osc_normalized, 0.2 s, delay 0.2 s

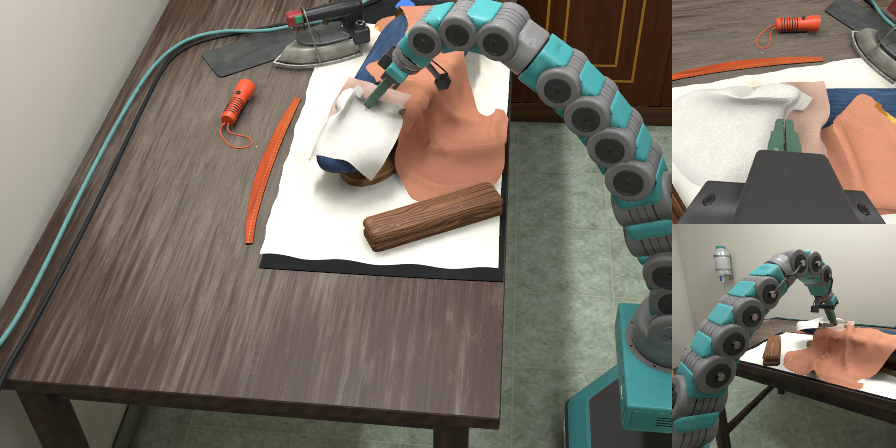R 683 -209 908, 56 -18 -81, -30 -95 1, 2. Camera 426 1395 2047, 16 -72 -67, -99 -15 -7

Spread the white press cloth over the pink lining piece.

[-0.002, 0.004, -0.003, 0.011, -0.006, -0.001, 0.03]
